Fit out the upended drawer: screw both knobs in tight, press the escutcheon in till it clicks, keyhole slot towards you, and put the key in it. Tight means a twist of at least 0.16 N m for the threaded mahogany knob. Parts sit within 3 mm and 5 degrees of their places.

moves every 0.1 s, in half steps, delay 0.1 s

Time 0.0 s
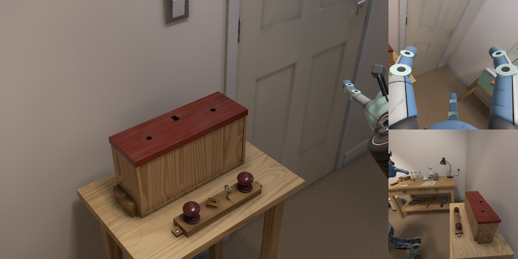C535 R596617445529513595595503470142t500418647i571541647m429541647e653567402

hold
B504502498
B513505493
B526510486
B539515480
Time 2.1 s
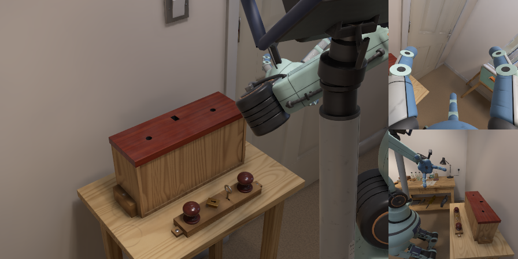C535 R558617473545514588589503454142t500419647i570541647m430541647e606567421

R490550507481500511500t500512500i490494500m510494500
R485574505472502517500t500511500i490494500m510494500
R481592502467504523500t500509499i491495499m509495499
R478602494463508530500t500506500i491495500m509495500
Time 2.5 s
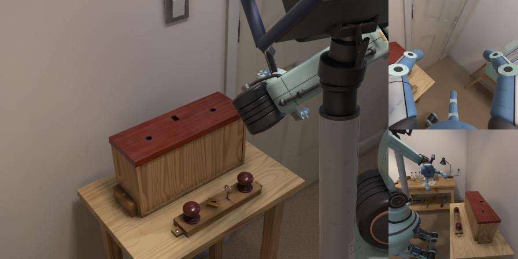C535 R555633474544535583587504451120t500432647i559534647m441534647e602566419

R475602489462510532500t500505500i490495500m510495500
R470598482463512534500t500505500i490494500m510494500
R466594478464514538500t500507500i490494500m510494500
R458590475465518544500t500508500i490494500m510494500
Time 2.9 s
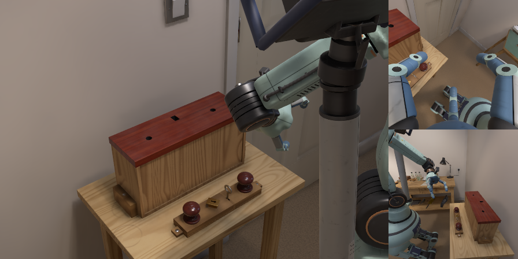C535 R547658469537570562578512439093t500440647i545526647m455526647e596566418

R451586473466522548500t500508500i496498500m504498500
R440582474468528551500t500508500i496498500m504498500
R430576476467532554500t500509500
R421564485470536557500t500500499i495497499m505497499
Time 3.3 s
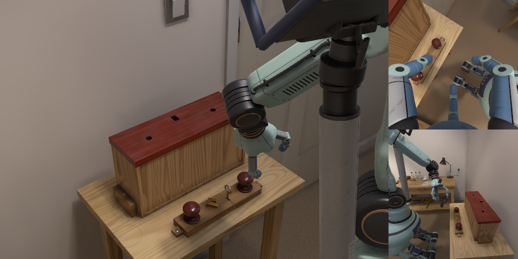C535 R535675463520590539559521422081t500450647i541524647m459524647e589566418

R412554495474542555500t500514498i479487495m521487495
R408548510476546550500t500506499i494496499m506496499
R407546526480546544500t500502501i506503501m494503501
R411550537481544532500t500496501
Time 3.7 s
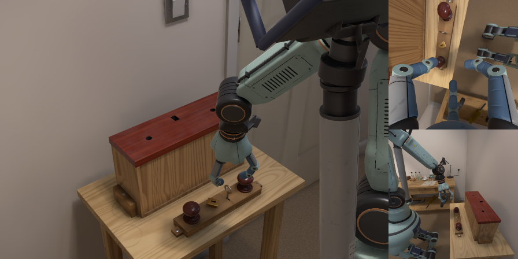C535 R512687466492598519516520403067t500456646i535520646m465520646e577567423

R419560540481542521500
R434574534480532504500
R448584525479522492500m499501500
R464576512481514487500
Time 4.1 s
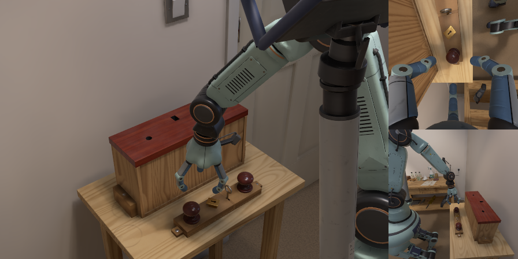C535 R498704472495600505493505400075t500454647i540523647m460523647e556576437

R479558503485506487500
R492532497492500492500
R499512498
R502500499500500500500
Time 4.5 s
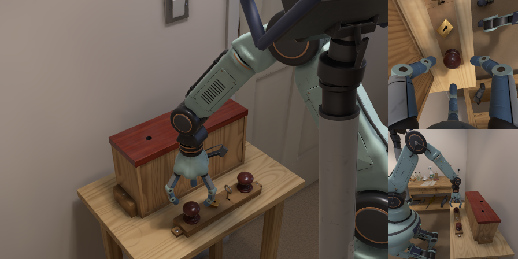C535 R497710472500600500492500400076t500454647i540523647m460523647e548583442

hold
hold
R496520502t500505500i496498500m504498500
R493540503
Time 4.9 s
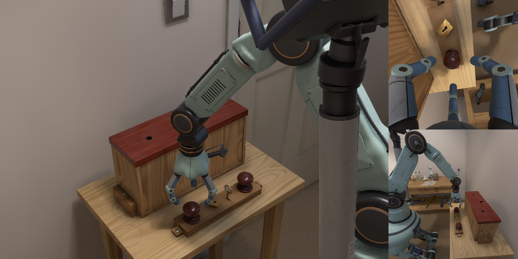C535 R497711472500600500492500400074t500455647i539522647m461523647e547583443

R495548502t500505500i496498500m504498500
R498544501t500505500i496498500m504497500
R500534500i496498500m504497500
R500524500t500503499i495497499m505497499
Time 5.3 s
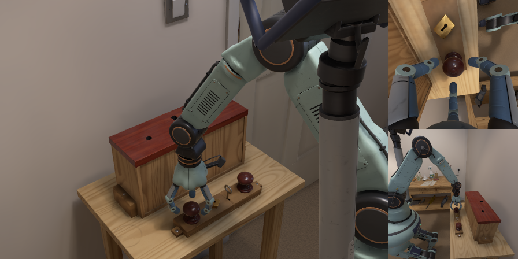C535 R496721472500600500492500400061t500462647i534519647m466519647e542588446

R500512500t500501500i498499500m502499500
Rt500505499i494497499m506497499
Rt500500501i500500501m500500501
Rt500504500i496498500m504498500
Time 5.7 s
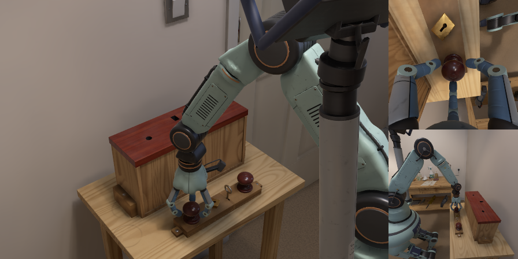C535 R496722472500600500492500400053t500465646i530517646m470517646e541589447

Rt500504500i497498500m504498500
Rt500505500i496497500
Rt500504500i496498500m504498500
Rt500499500i496498500m504498500
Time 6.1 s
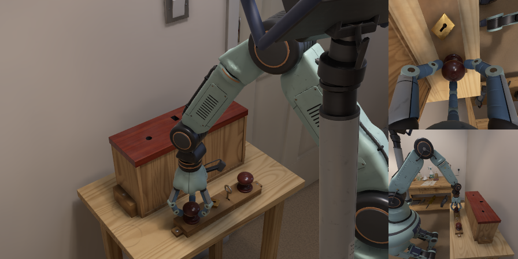C535 R496722472500600500492500400046t500468647i527515647m474515647e541589447

Rt500503499i496498499m504498499
Rt500508497i490494496m509494496
Rt500514495i485491493m515491493
Ri484491493m515491493
Ri485491494
Rm514492494
